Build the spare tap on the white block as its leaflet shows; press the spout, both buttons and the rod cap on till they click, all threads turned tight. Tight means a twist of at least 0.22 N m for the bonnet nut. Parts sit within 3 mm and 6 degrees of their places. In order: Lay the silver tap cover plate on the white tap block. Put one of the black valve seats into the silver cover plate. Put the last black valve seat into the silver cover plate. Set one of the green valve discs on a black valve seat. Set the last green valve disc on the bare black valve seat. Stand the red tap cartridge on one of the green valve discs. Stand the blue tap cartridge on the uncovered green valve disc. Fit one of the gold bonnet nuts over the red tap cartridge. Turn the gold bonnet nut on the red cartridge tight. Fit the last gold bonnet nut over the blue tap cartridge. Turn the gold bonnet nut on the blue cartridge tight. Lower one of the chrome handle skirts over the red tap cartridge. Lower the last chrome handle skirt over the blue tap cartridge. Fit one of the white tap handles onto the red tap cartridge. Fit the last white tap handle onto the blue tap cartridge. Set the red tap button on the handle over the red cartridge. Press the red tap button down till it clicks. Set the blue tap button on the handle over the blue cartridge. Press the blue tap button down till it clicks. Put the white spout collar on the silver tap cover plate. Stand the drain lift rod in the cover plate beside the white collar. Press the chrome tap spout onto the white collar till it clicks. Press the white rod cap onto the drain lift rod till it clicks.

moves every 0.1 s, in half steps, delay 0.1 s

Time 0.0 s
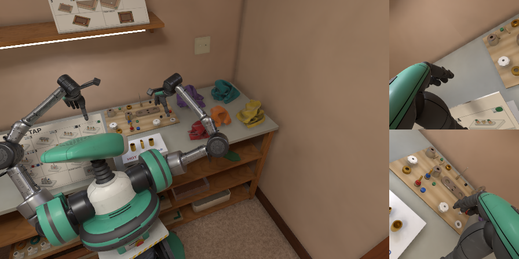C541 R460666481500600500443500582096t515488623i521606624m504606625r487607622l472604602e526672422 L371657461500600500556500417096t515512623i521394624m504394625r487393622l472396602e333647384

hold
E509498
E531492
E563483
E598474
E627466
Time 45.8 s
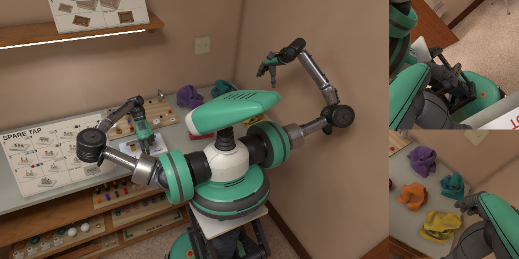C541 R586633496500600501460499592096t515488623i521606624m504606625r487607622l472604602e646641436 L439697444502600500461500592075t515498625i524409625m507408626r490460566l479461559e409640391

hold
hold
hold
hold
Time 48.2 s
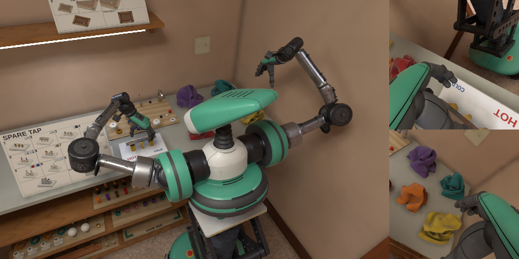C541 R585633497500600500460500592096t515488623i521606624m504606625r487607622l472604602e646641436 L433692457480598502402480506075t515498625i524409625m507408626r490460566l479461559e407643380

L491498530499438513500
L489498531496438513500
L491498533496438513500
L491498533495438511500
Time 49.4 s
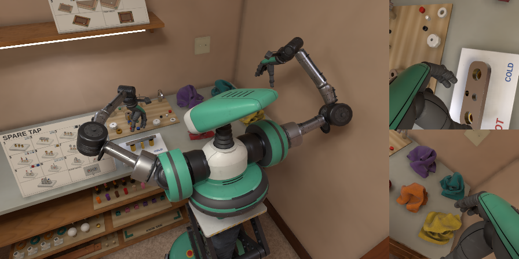C541 R586633497500600500460500592096t515488623i521606624m504606625r487607622l472604602e646641436 L426692476487589456478454414075t515498625i524409625m507408626r490460566l479461559e412635394

L490528513489438500500
L493528507489440500500
L494526503489446500500e499516516
L497524500490452499500
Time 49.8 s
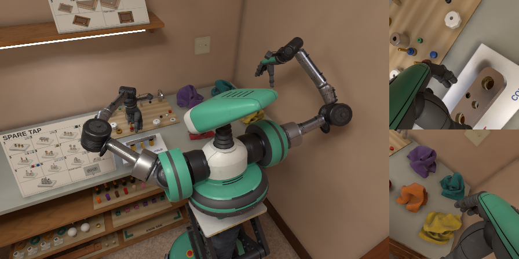C541 R585633497500600500460500592096t515488623i521606624m504606625r487607622l472604602e646641436 L426698477508585447514447416075t515498625i524409625m507408626r490460566l479461559e413637398

L497520500493462499500
L497514500496470499500
L499510499497480500500
L499506499497488500500
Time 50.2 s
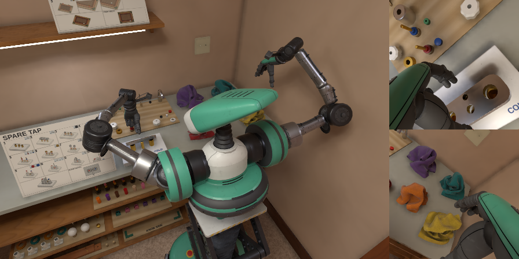C541 R585633497500600500460500592096t515488623i521606624m504606625r487607622l472604602e646641436 L425701477520583447530444423075t515498625i524409625m507408626r490460566l479461559e412638400

hold
hold
hold
L504504496503498497500t500501500i500501500
L507512490504498496500t500496500i500504500m500503499r500500499
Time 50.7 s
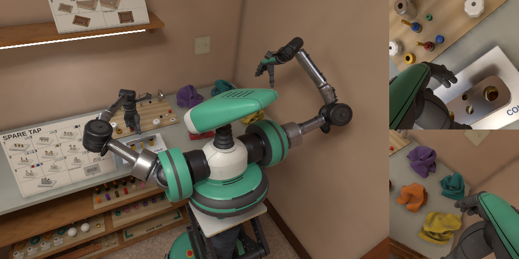C541 R585633497500600500460500592096t515488623i521606624m504606625r487607622l472604602e646641436 L425701477522582447533443425075t515498625i524409625m507408626r490460566l479461559e412639399

L508520486t500500499i500501500m500501500r499500500
L510526481501500499500t500498500i500502500m500502500
L510526481i500499500m500499500
L507522484i500499500
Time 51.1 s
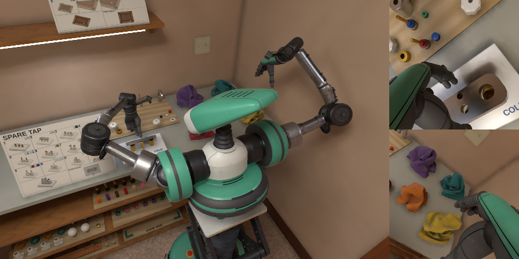C541 R585633497500600500460500592096t515488623i521606624m504606625r487607622l472604602e646641436 L427705475524583449532444424072t515497624i524411625m507410625r490460566l479461559e411640397

L505516489
L504514493r501500500e493518496
L501508496
L501506496
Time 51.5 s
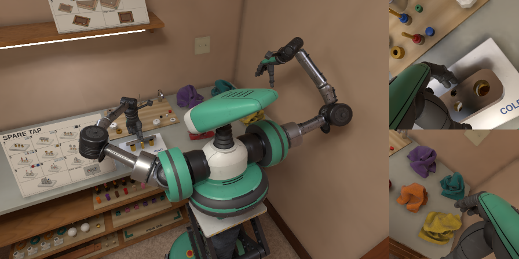C541 R585633497500600500460500592096t515488623i521606624m504606625r487607622l472604602e646641436 L428709472524583449532444424072t515496625i524410625m507409625r490460566l479461560e409644395

hold
hold
hold
Li500503500m500503500
Lt500498499i500505500m500505500
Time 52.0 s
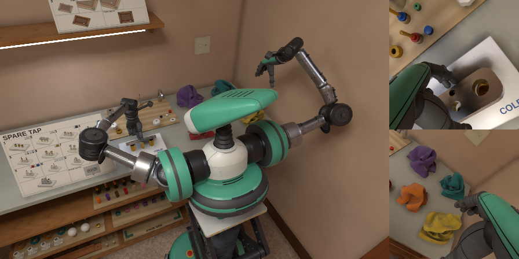C541 R585633497500600500460500592096t515488623i521606624m504606625r487607622l472604602e646641436 L428710472524583449532444424072t515496625i524410625m507409625r491460566l479461560e409644394

Li500505500m500505500
Lt500497499i500505500m500505500
Lt500495500i500505500m500505500
Lt500494500i500505500m500505500
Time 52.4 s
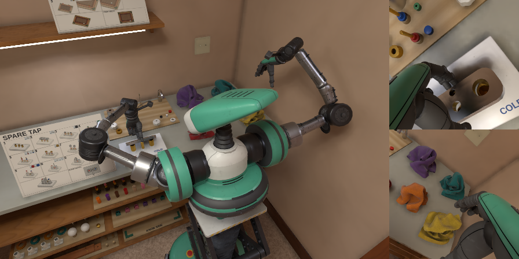C541 R585633497500600500460500592096t515488623i521606624m504606625r487607622l472604602e646641436 L428710472524583449532444424063t515494624i524416625m507415625r491460566l479461560e409644394

Lt500494500i499500500m500505500
Lt500495500i500499500m500499500
Lt500495500i500503500m500502500
Lt500487500i500508500m500506499r500500498l500500498
